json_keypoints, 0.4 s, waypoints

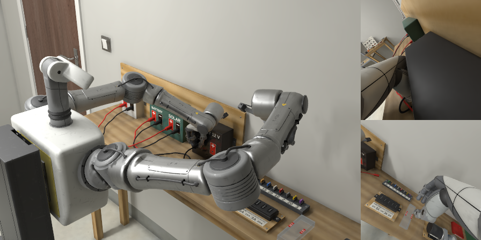R 545 -447 1199, 0 0 -100, 100 0 0, 25, tips 15 30 134, 26 71 135, 7 71 135, -11 44 71. L 722 64 931, 6 0 -100, 2 -100 0, 16, tips 16 -35 133, 26 -67 136, 6 -67 135, -11 -46 60. Base. Camera -428 -1021 1859, 62 64 -45, 72 -69 1
{"right": {"points": [545.2, -447.4, 1318.9, 522.8, -447.2, 1198.9, 567.8, -447.3, 1199.0], "thumb": [15.2, 30.0, 133.9], "index": [25.6, 71.0, 135.2], "middle": [6.7, 71.4, 135.2], "ring": [-10.7, 43.6, 71.1]}, "left": {"points": [714.5, 63.7, 1050.7, 722.0, 46.1, 930.9, 721.2, 81.9, 930.9], "thumb": [16.1, -34.9, 133.1], "index": [26.5, -67.0, 135.6], "middle": [6.4, -66.8, 134.9], "ring": [-10.9, -46.3, 59.9]}, "base": [0.0, 0.0, 0.000]}

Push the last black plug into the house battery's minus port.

{"right": {"points": [545.4, -447.4, 1318.8, 523.0, -447.2, 1198.8, 568.0, -447.2, 1198.8], "thumb": [15.1, 29.3, 133.6], "index": [26.1, 71.0, 135.8], "middle": [6.9, 71.8, 135.4], "ring": [-10.7, 43.6, 71.2]}, "left": {"points": [707.5, 59.6, 1069.9, 714.3, 35.2, 950.1, 714.1, 84.6, 950.2], "thumb": [14.7, -26.5, 134.0], "index": [25.7, -71.2, 135.9], "middle": [6.5, -71.6, 135.4], "ring": [-10.8, -43.1, 69.9]}}
